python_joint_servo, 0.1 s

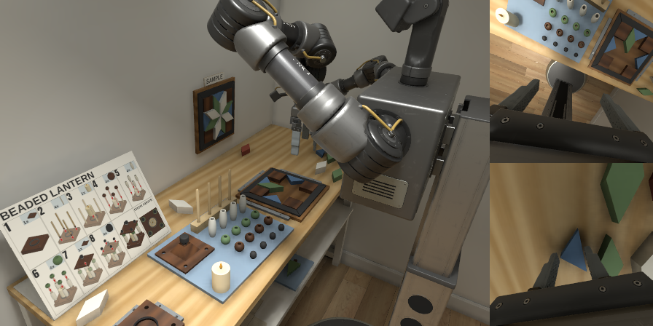R joints 87 64 -123 75 -55 7 5, 458 -596 27, 0 0 -100, -99 -17 0, 46. L joints 126 8 -88 137 -66 29 -124, 299 59 353, 0 0 -100, 18 -98 0, 110. Torso joints 784. Base. Camera -61 939 779, 47 -75 -47, -84 -54 3
right.servo_j([1.513, 1.112, -2.144, 1.317, -0.953, 0.121, 0.081])
right.gripper.move(0.046)
left.servo_j([2.207, 0.148, -1.531, 2.399, -1.160, 0.507, -2.162])
left.gripper.move(0.110)
torso.move(0.784)
base.move(0.000, 0.000, 0.000)

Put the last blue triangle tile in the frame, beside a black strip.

right.servo_j([1.511, 1.111, -2.143, 1.316, -0.952, 0.122, 0.082])
right.gripper.move(0.031)
